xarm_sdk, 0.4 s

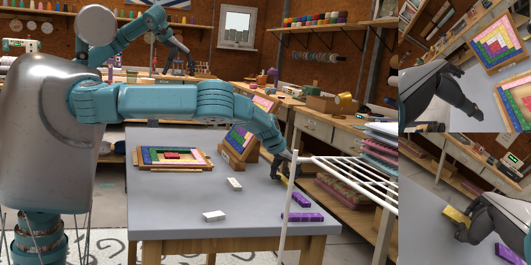R 711 -319 8, 6 18 -98, 94 -34 0, 11, tips 17 28 107, 18 65 108, 7 44 70. L 511 114 312, 0 0 -100, -100 0 0, 96, tips 15 12 123, 21 -106 124, 4 -106 125. Base. Camera -106 -1160 411, 48 85 -23, 87 -48 8
right.set_servo_cartesian([710.9, -318.9, 7.7, -180.0, -10.8, 70.4])
right.set_gripper_position(100)
right.move_thumb(17.4, 27.9, 106.5)
right.move_index(17.8, 64.7, 107.9)
right.move_middle(6.7, 43.6, 69.6)
left.set_servo_cartesian([510.6, 114.2, 311.6, 180.0, 0.0, -90.0])
left.set_gripper_position(850)
left.move_thumb(15.2, 12.0, 123.1)
left.move_index(21.2, -105.7, 124.2)
left.move_middle(4.1, -106.2, 125.3)
base.move(0.0, 0.0, 0.0)

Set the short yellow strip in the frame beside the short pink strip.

right.set_servo_cartesian([686.7, -317.4, 42.3, -180.0, -10.9, 70.4])
right.set_gripper_position(0)
right.move_thumb(17.4, 32.5, 104.3)
right.move_index(18.8, 58.5, 105.6)
right.move_middle(6.7, 43.6, 64.7)
left.set_servo_cartesian([510.4, 114.2, 311.8, 180.0, 0.0, -90.0])
base.move(0.0, -0.2, 0.0)
